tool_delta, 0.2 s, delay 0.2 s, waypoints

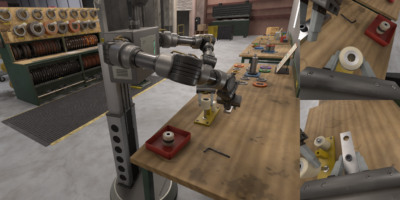R 412 467 921, 39 71 59, 83 0 -55, 34. L 296 475 992, -16 71 -69, -97 0 23, 55. Base. Camera 592, -3 40 92, 100 7 0

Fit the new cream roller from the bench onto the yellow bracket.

R501499499500499501490 L493500507500500500490 B500500500
